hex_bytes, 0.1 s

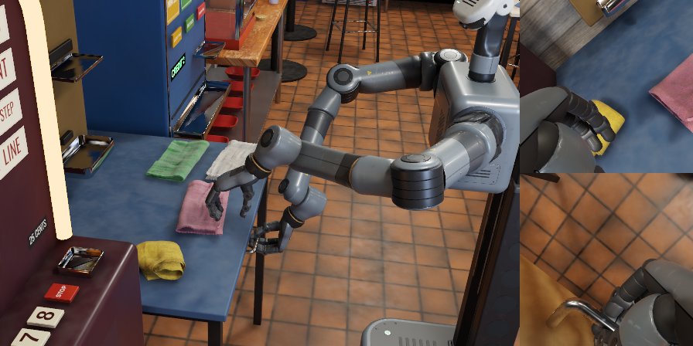R 17 1039 1492, -95 29 12, 29 96 -4, 0, tips 16 41 122, 24 49 123, 6 48 122, -13 48 120. L -41 804 1269, -1 100 -1, 99 1 -11, 40, tips 17 -18 124, 26 -75 124, 6 -75 125, -15 -75 121. Base. Camera 1705, 2 48 88, 100 -3 0

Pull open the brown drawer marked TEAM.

7FF80C7C2800800800FFF8008008008008008008007F280380180880D80080080080080080094A800800800800800800800800800800800800800800800
